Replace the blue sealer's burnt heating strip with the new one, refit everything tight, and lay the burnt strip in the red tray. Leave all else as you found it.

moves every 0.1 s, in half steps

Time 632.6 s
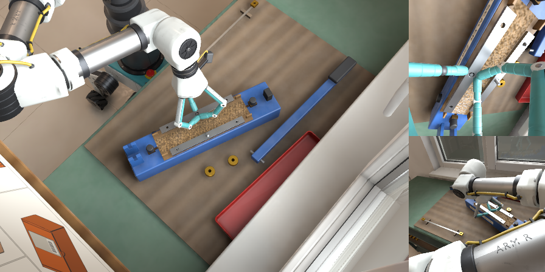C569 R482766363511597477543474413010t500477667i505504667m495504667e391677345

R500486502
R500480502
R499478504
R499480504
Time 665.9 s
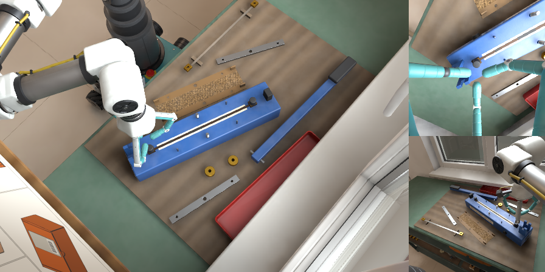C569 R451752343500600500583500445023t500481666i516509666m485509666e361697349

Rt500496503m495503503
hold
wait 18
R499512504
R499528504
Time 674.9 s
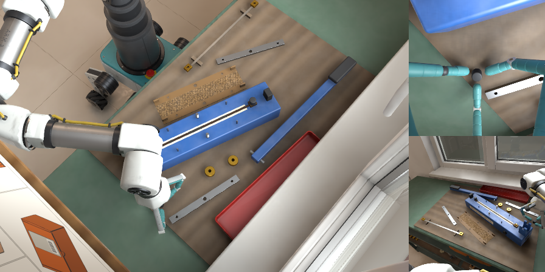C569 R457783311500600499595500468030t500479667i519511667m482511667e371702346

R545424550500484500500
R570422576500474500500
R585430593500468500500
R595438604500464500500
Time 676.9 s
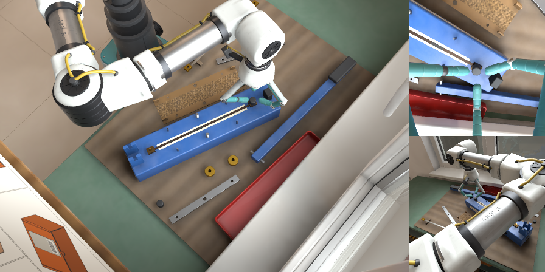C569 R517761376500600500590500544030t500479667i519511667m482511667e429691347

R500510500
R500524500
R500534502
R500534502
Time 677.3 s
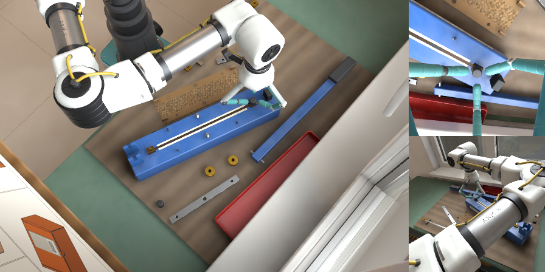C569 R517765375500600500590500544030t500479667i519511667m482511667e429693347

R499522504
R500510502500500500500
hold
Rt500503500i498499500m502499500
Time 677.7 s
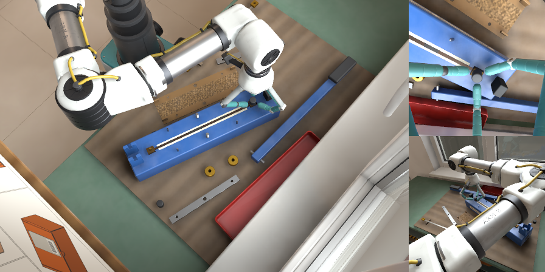C569 R517768375500600500590500544030t500479667i519511667m482511667e429694347

Rt500505500i496497500m504497500
hold
Rt500505500i496498500m504497500
Rt500505500i496498500m504498500
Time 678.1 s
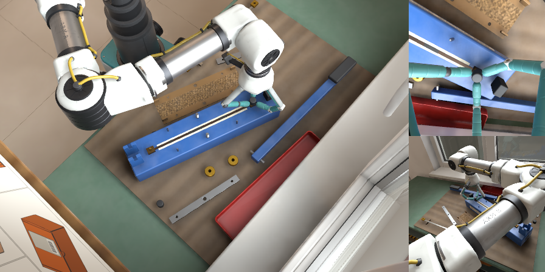C569 R517768375500600500590500544019t500484667i514508667m486508667e429694347

Rt500505500i496498500m504498500
Rt500499500i500500501m504498500
Rt500501499i499499499m501500500
Rt500506496i494496496m505497497
R499498504t500512493i488493492m510494493
Rt500510495i489494494
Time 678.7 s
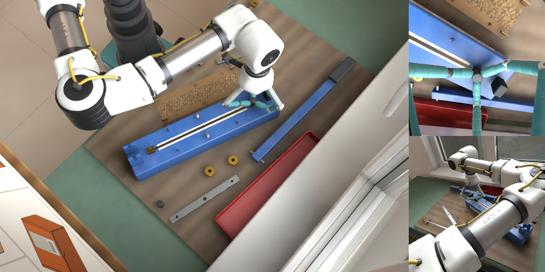C569 R517768375500600500590500544013t500488666i512507666m490506666e429694347

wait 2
R501494504t500509495i489494494m510494494
R501490504t500510494i488493493m511493493
R501484504t500512493i486492492m513492492
R499480504
R499476504
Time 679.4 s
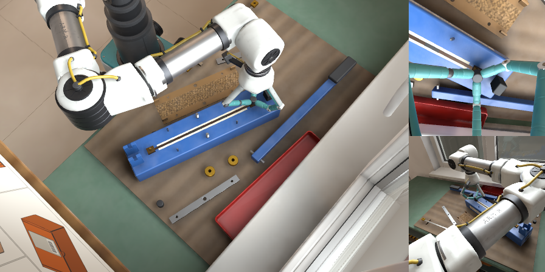C569 R517766375501600500590500544012t500488666i512507667m490506666e429694347

R500484502t500511494i486491491
R500486502
hold
hold
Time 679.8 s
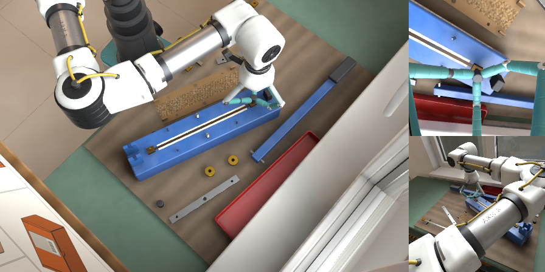C569 R517764375500600500590500544012t500489666i512507667m490506666e430693347

hold
R501494504
R505480513500506500500t500510495m514492491
R517466528500516500500
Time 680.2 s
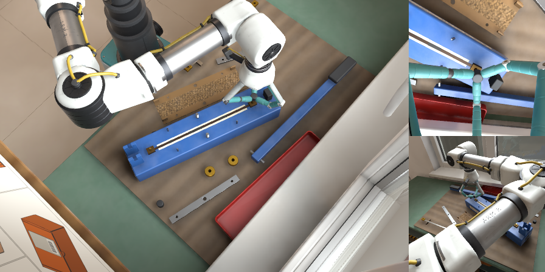C569 R518763376500600500590500543012t500488666i512507667m490506666e430692347

R535460558500536500500e548470522
R554470585500554500500
R563506601500564500500
R561548599500562500500
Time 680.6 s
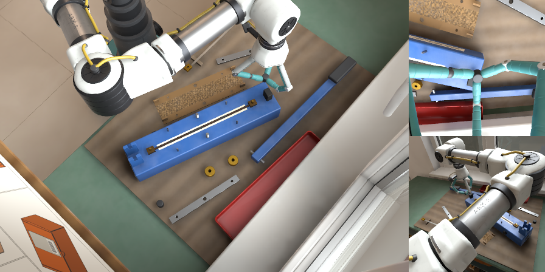C569 R526760389500600500599500515012t500488666i512507666m490506666e440688352

R547590577500550500500
R531612556500536500500e547554520
R516610532500520500500e525554509
R507594518500510498500e513548505
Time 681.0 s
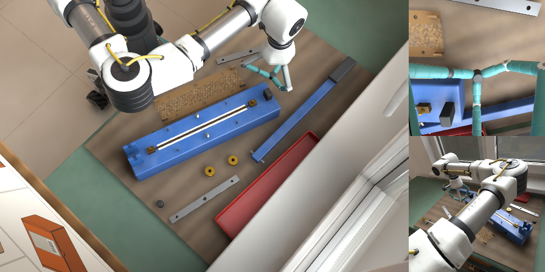C569 R531778398499600500600501494012t500488666i512507667m490506666e450695357

R502566509
R501544504
R500522502
Rt500510496m514494491
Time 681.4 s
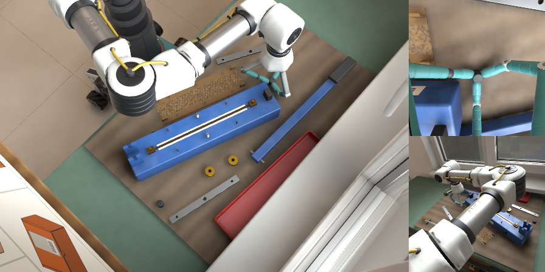C569 R532785399500600500600500493012t500488666i512507666m490505666e451700357

R500500502
hold
hold
hold
Rt500508496i489493493m511495493
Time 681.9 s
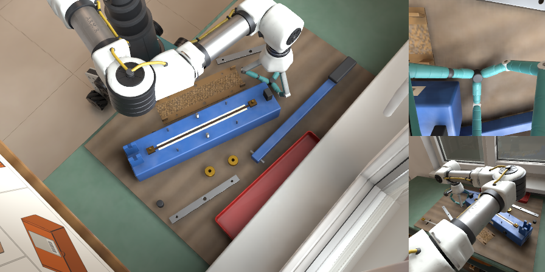C569 R532785398500600500600500493012t500488667i512507666m490506666e450701357

Rt500503499i496497498m504498498
Rt500499500i500500501m500500501
Rt500499500i501500500m499501500
Rt500498499i501501500m498501500
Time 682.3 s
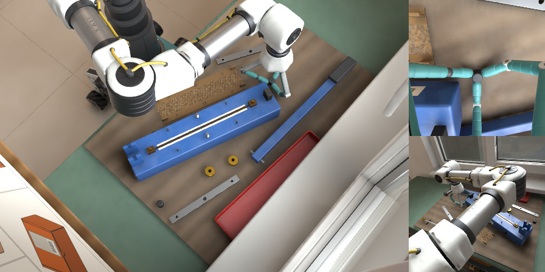C569 R532785398500600500600500493016t500486667i514508667m488507667e450701357

Rt500498499i502501499m498501499
Rt500494500i505503500m495503500
Rt500494500i506503500m494503500
R500496502t500495501i503502501m495503501
R500482502
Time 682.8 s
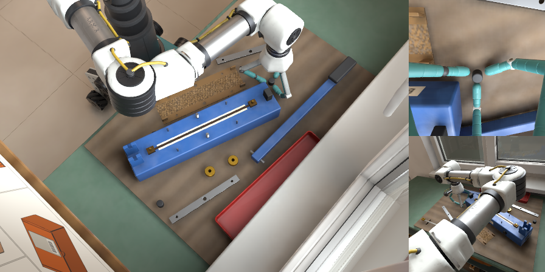C569 R532785398500600500600500493029t500479667i519511667m483510667e450701357

R500460502500502500500
R498428500500506500500
R493400494500516500500
R485382483500540500500e477438491
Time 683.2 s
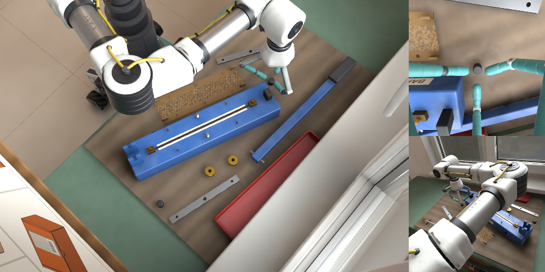C569 R532776398500600500600500490030t500479668i518511668m482510667e449696356

R476378468500566502500e464436486
R467398454500594502500e453442482
R459426444500612502500e445458478
R455460440500622502500e442474476
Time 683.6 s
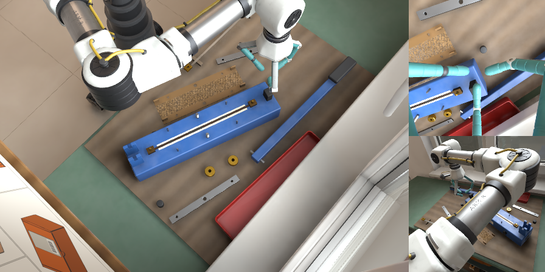C569 R527759391500600500585500447030t500479668i518511668m482511667e443686354

R456484436500626502500e444488476
R458508438500624500500e446500476
R459522440500620500500e444508476
R463534451500602500500
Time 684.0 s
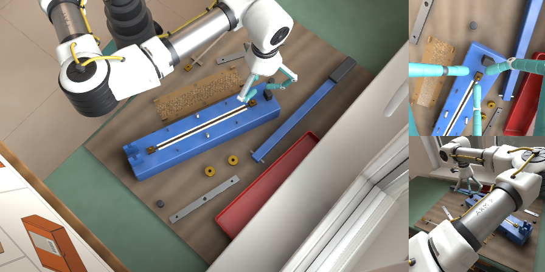C569 R520758380500600500529500404030t500479668i518511668m482511667e433685349

R473538464500576500500
R484530480500546500500
R491516492
hold
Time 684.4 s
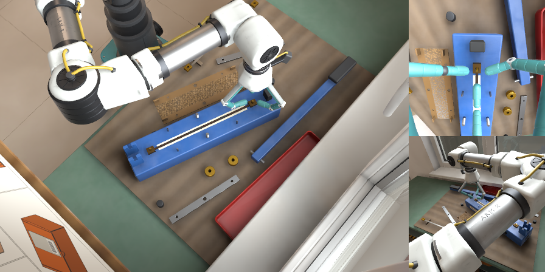C569 R516764375500600501494501400030t500479668i518511668m482511667e428687347

R500500502
hold
hold
R499510504
R499524504
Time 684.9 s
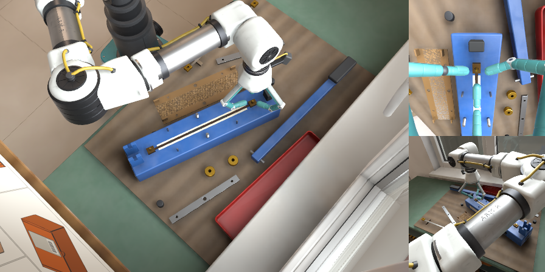C569 R516764375500600500494500400030t500479668i518511668m482511667e428687347

R499534504
R500534502
R500522502
hold
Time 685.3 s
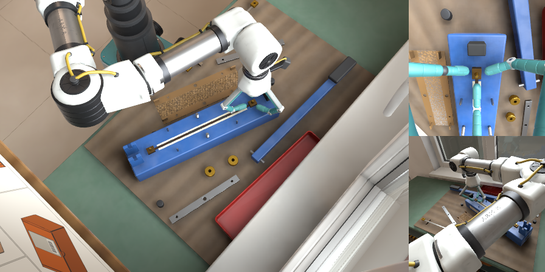C569 R516770375500600500494500400030t500479668i518511668m482511667e429690347

hold
Rt500503500i498498500m502499501
Rt500505500i496497500m504498501
Rt500505500i496497500
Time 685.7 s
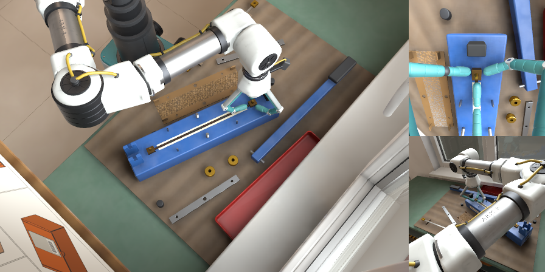C569 R516771375500600500494500400023t500482668i516509668m484509668e429691347

Rt500505500i496498500m505497500
Rt500505500i496498500m505497500
Rt500505500i496498500m505497500
Rt500499500i500500499m505497500
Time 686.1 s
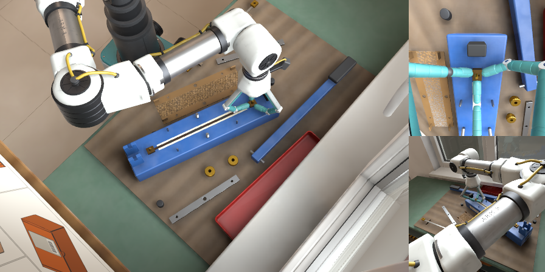C569 R516771375500600500494500400015t500486669i513508668m489506668e429691347

Rt500501499i499499499m501499499
Rt500504497i496497497m503498497
Rt500508496i493495496m505497496
Rt500506497i494496497m504498497
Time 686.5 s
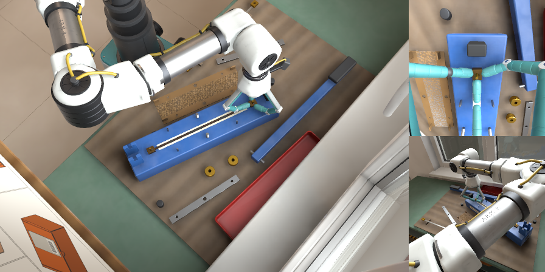C569 R516771375500600500494500400013t500487667i513508667m491505667e428691347

hold
Ri494495497
hold
hold
R500492502
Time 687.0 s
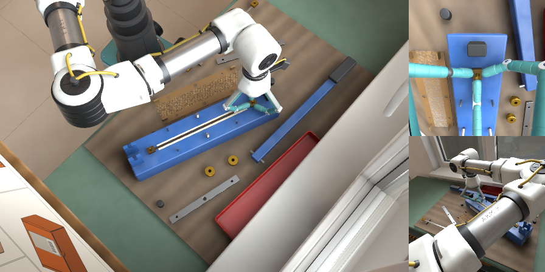C569 R516771375500600500494500400013t500487667i513508668m491505667e428691347

R500484502t500506497
R502478502i494494496m504498498
R502476502
R500476502i493494496m504497498
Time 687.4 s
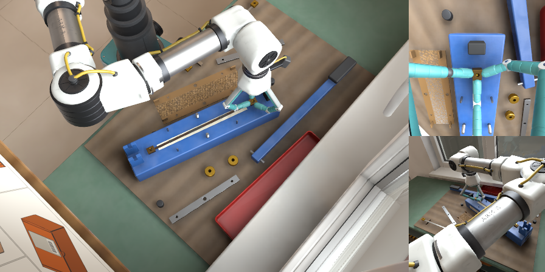C569 R516768375500600500494500400013t500487667i512508668m491506667e428690347

R502478502t500506497i493493495m505497497
R502482498i492493495m506496497
R505488497
R505496497i493493495
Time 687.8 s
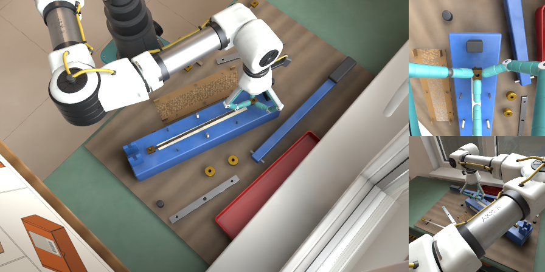C569 R516766374500600500494501400013t500487667i512508668m491505667e428689347

R504502499498500502500m506497496e507494504
R502504502e504500501
Re502500500
R501500504500500500500
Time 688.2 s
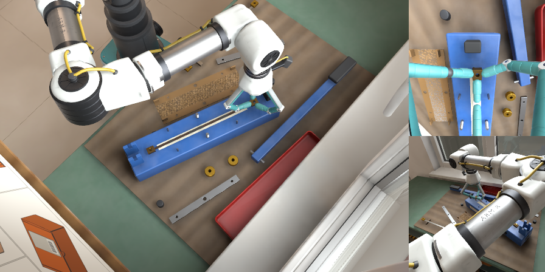C569 R517766374500600500494500400013t500487667i512508668m491505667e429688347

hold
hold
Rt500505498i495494496m504497497
Rt500502499i498498499m502499499
Rt500499500i501500500m499500500
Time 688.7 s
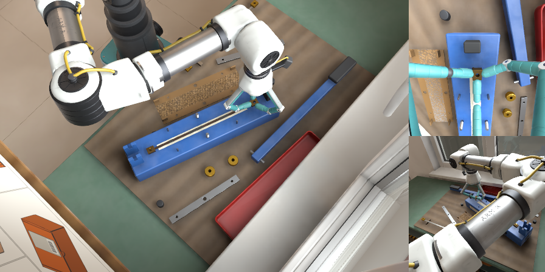C569 R517766373500600500494500400013t500487667i512509668m491505667e429688347

Rt500498500i501501500m499501500
Rt500498500i502501500m499501500
Rt500497500i502501500m498501500
Rt500495500i505502500m494503500
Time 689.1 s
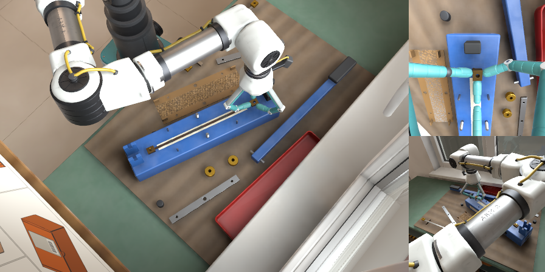C569 R517766374500600500494500400018t500484667i514510668m489507668e429688347

Rm492504499
Ri502500500m494503500
Rm498501500
hold
hold
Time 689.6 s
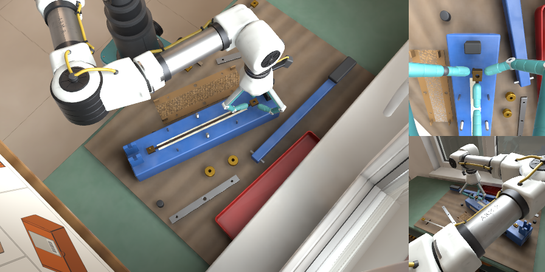C569 R517766374500600500494500400028t500480667i518511668m482510668e429688347

R498480502
R490464498500498500500t500502501i497498500m502499500
R466454487500486498500t500501500i498498499m502499499
R434460472500472498500t500504498i495497497m505497497
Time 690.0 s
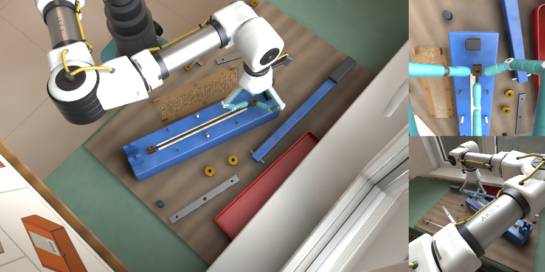C569 R515762373500600500496500400024t500481668i516509668m483510667e427687347

R399474454499458496500t500501500i500499500m500499500e383502473
R377486442501450494500t500502499i497498499m502499499e356514474
R368502438501446494500t500500502i501500502m500500502e343524479
R372514440501446494500t500501500i498499500m502499500e345530490
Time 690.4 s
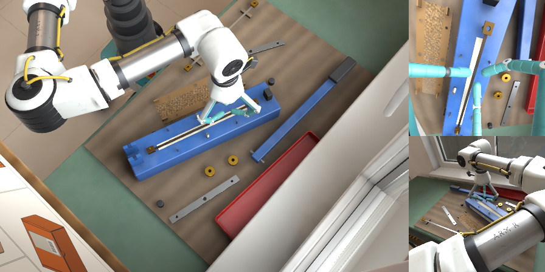C569 R497759364504600501522500402019t500483667i513507667m486508666e405688343

R397526454501456496500t500500501i501501501m500500501e380534497
R427528468500470498500e412526502
R458524485500484500500
hold
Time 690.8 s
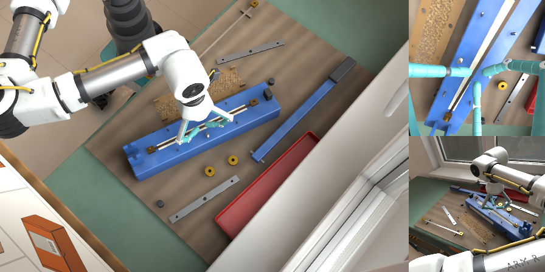C569 R483764357506600502541500409020t500483667i514508667m486508667e388693342

hold
hold
hold
R500506500
R498516500502500500500
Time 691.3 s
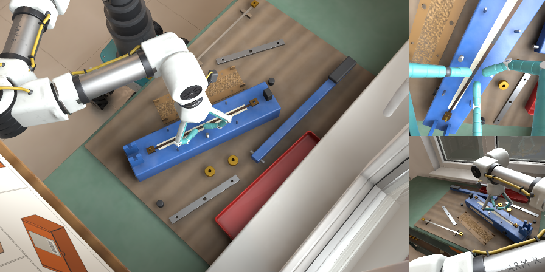C569 R483765357506600502542500409020t500483668i514508667m486508667e388693343

R498526500
R498526502
R499518504
hold
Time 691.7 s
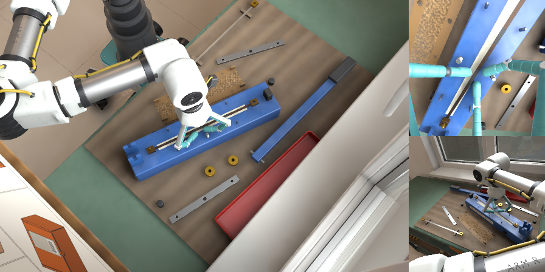C569 R482769357505600503542501409020t500483668i514508667m486508667e387695342

hold
R500498502t500503500i498499500m502499500
R500498502t500505500i496498500m504498500
Rt500505500
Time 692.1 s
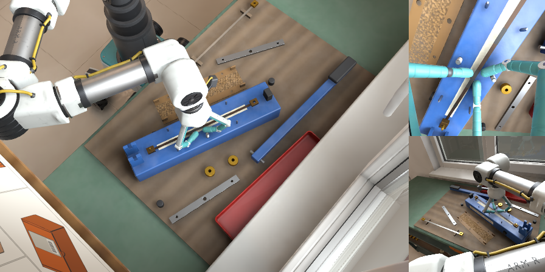C569 R482770357505600503542501409014t500487667i512507667m488507667e387695342

Rt500505500i496497500m504498500
Rt500505500i496497500m504498500
Rt500501500i496497500m504498500
Rt500499500i495497500m504497501
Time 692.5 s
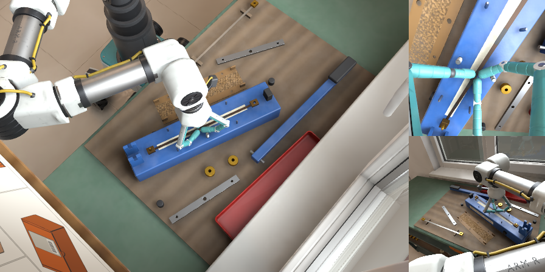C569 R482770356505600503542501409006t500490668i508505668m493505667e387695342

Rm504497500
Ri496497499m504497500
Rt500503499i499498499m501499499
Rt500506497i496497497m504497497
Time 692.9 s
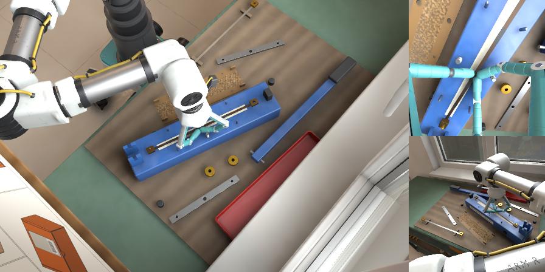C569 R482770356505600503542501409004t500489668i506504668m495504668e387695342

hold
Ri495497497
hold
Rm504497498
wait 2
R500496502
R498494502498500502500
R500490502497500504500
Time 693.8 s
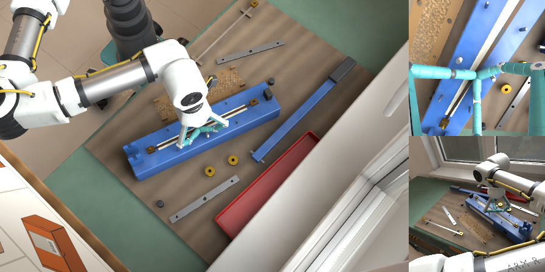C569 R482769356505600503542501409000t500492666i505503667m495503667e387695342

R503488505497500504500t500503499
R502486502497500504500
R500486502497500504500
R500486502497500504500i495497497
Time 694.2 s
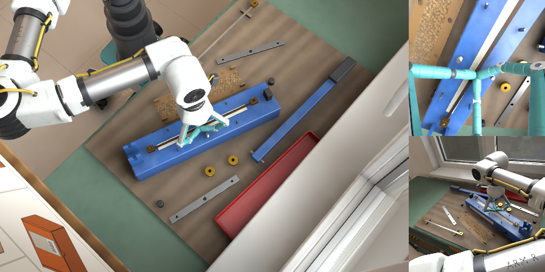C569 R482768356503600502542500409000t500492667i505503667m495503667e389694342

R501488504499500506500
R501488504
R499488504499498504500
R500486502497498504500
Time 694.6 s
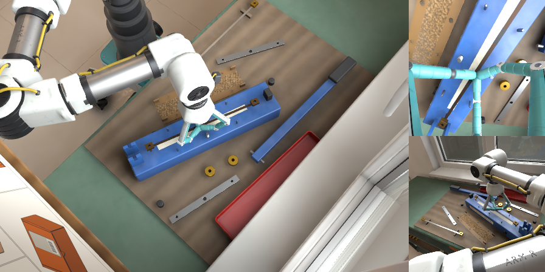C569 R482766356501600501543501409000t500492667i505503667m495502667e391693342

R498488502497498504500
R500490502499500504500
hold
hold
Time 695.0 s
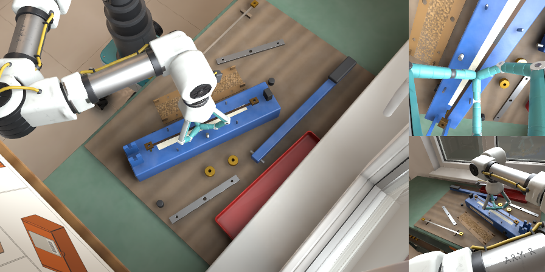C569 R482765356499600500543501410000t500492667i505503667m495502667e392692342

hold
R509486496500498500500
R522474484498496500500
R551470462498490500500
